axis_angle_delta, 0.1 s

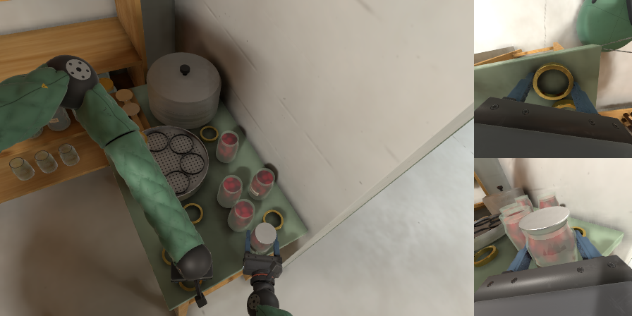R 761 -183 881, 82 55 -16, 56 -83 0, 76. L 533 -89 836, 0 0 -100, -69 72 0, 72. Base. Camera 374 -191 1811, 51 22 -83, 61 -78 16

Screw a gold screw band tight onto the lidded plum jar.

right position: -0.1 0.0 -0.1; rotation: -0.16 0.99 0.02 0.1; gripper: 6.6
left position: 0.1 0.0 0.6; rotation: 0.05 0.06 1.00 1.0; gripper: 6.2
base: 0.0 0.0 0.0
